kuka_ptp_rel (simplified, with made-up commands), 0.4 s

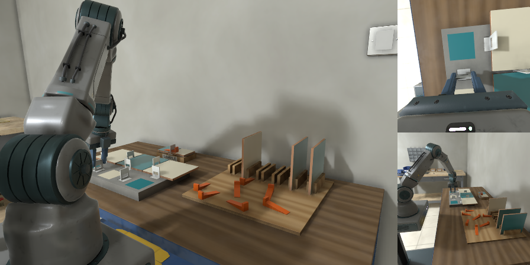R joints -30 40 22 99 -7 32 -38, 425 440 885, 0 26 -97, 100 0 0, 35. Torso joints 504. Base. Camera -132 -457 1202, 78 59 -21, 60 -80 -2

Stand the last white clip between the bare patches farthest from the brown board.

PTP_REL {A1 -0.06, A2 0.27, A3 -0.08, A4 -0.05, A5 -0.07, A6 -0.20, A7 0.00}
GRIP(24.9)
